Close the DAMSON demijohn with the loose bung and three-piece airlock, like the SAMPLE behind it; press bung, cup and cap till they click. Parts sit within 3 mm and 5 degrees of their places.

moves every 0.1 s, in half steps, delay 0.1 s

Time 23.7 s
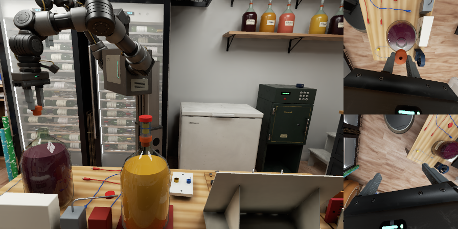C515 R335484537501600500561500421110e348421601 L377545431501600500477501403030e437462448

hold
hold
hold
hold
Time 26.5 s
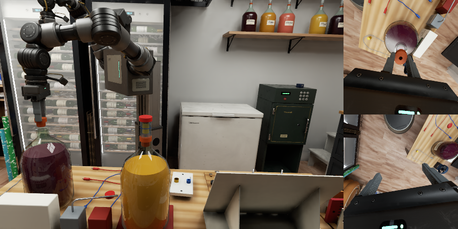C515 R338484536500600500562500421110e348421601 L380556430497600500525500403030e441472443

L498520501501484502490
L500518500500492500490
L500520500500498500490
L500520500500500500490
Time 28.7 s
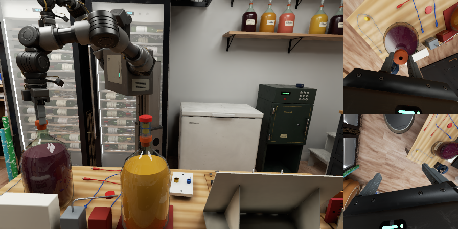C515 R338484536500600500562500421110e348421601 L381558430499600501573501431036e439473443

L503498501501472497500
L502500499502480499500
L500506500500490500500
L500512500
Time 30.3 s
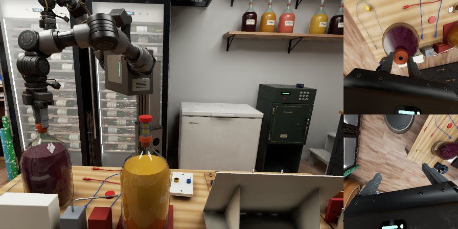C515 R338484537500600500562500421110e348421601 L381562431500600501586500449036e438476442

L503526501
hold
hold
L501510502
L501498502
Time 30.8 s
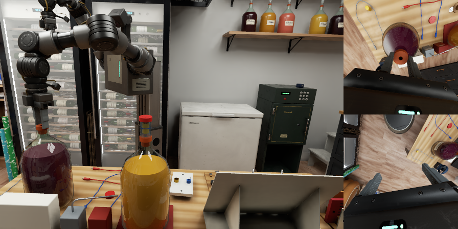C515 R338484537500600500562500421110e347421601 L381563431500600501586500449036e438477442

L501496502
L501494502
hold
hold
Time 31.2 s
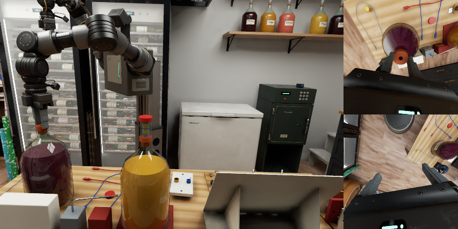C515 R338484536500600500562500421110e348421601 L381563430501600502586500449036e438477442

L501494502500500500520
hold
hold
hold
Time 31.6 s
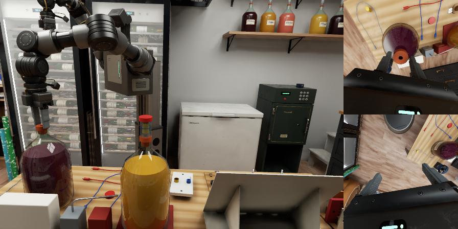C515 R338484536500600500562500421110e348421601 L381562431501600502586500449055e438477442

hold
L500500500
L502494499
L508484503e510486502
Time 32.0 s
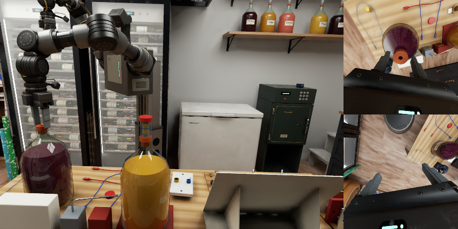C515 R338484536500600500562500421110e348421601 L381562431501600502586500449056e438476442

L520474508e522478500
L540472514e545476496
L560476518e564486489
L582490522500500500500e585500483
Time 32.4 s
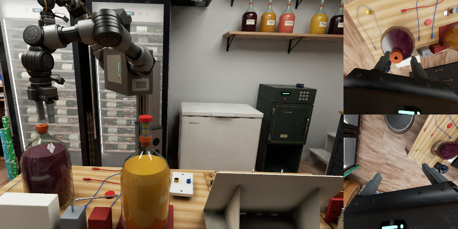C515 R338484537500600500562500421110e348421601 L387557433501600502586500449056e443473442

L596504524e599506483
L605522525500500500500
L606534522500500500503
L604546518
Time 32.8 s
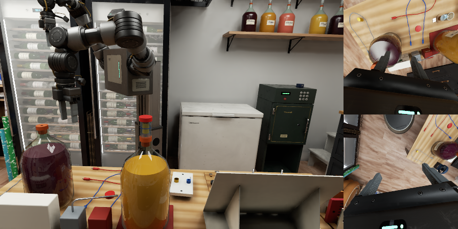C515 R338484536500600500562500421110e348421601 L407559438500600501586500449056e462474439

L600552514500500500500
L598558510
L597560507
L597562504
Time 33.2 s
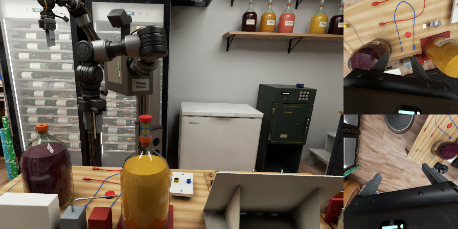C515 R338484536500600500562500421110e348421601 L427570441500600501586501449059e483484438

L598562506497500499500e590552521
L597560507e589552528
L596558509500500500500e597558535
L596558509
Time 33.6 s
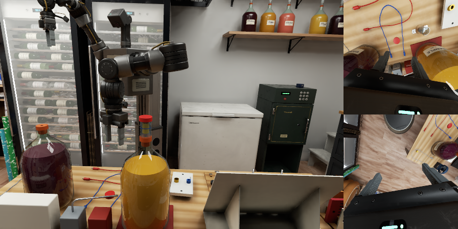C515 R338484536500600500562500421110e348421601 L448583442500600500586500449059e503495443

L596558511
Re499500498 L594564510e582542554
L584566508e565520546
L569572504
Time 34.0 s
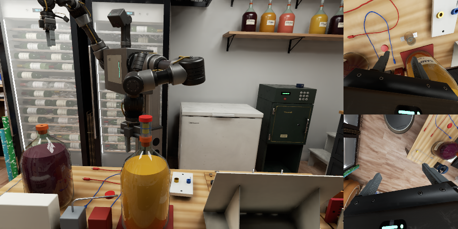C515 R338484536500600500562500421110e348421601 L467596444500600501586501449059e521507453

L546568502
L523560502
L512548501
L503528501
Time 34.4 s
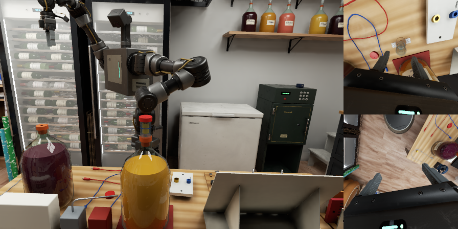C515 R338484536500600500562500421110e348421601 L476610445500600500586500449059e526508457

L501512502
L499504503
hold
hold
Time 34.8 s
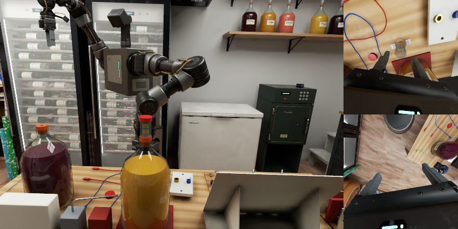C515 R338484536500600500562500421110e348421601 L476612445500600500586500449059e525508456

hold
hold
L500518500500500500495
L500538500500500500490
L500556500
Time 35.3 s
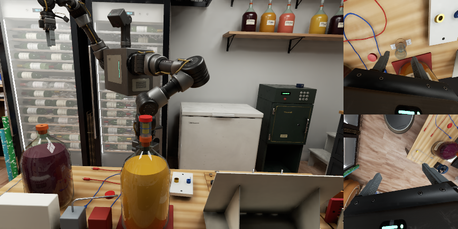C515 R338484537500600500562500421110e348421601 L476615445500600500586500449059e524508456

L498562501
L498552501
L500534500
L501516502e493506499
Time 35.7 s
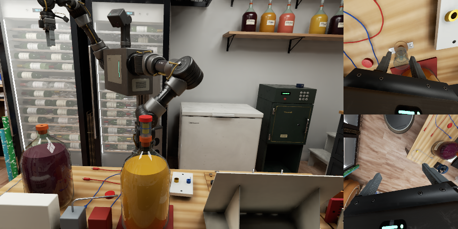C515 R338484536500600500562500421110e348421601 L476627445500600500586500449049e516509450

L501504502498500501500e502504504
Le506500504
L500498500500500500460
L500500500500500500460
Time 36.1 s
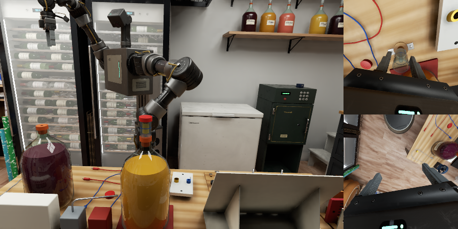C515 R338484537500600500562500421110e348421601 L476628446500600500586500449049e516510449

L497500499500500500460
L500500500500500500465
hold
hold
L500496500
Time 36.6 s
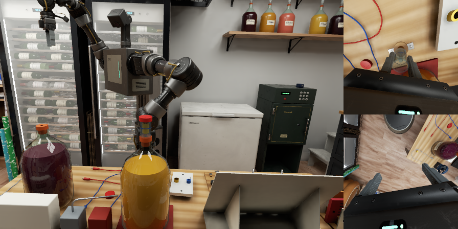C515 R338484536500600500562500421110e348421601 L476628445500600500586500449035e516510449

L498492501
L498478501
L498462501
L494438501
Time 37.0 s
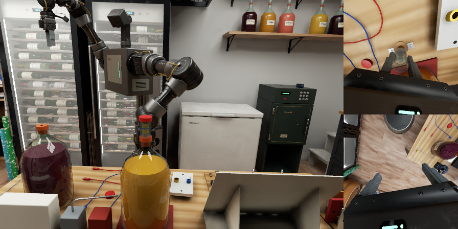C515 R338484536500600500562500421110e348421601 L476626445500600500586500449035e517510450

L488422499
L477408498
L467402496
L453404494
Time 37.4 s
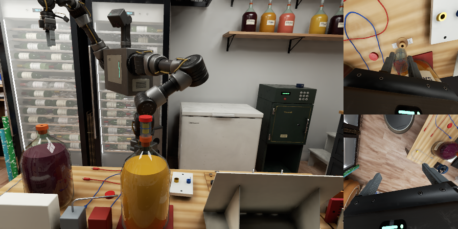C515 R338484537500600500562500421110e348421601 L473610445499600500586500449035e523507455

L443408492502502499500
L431416491
L427424491
L442448495501502497500
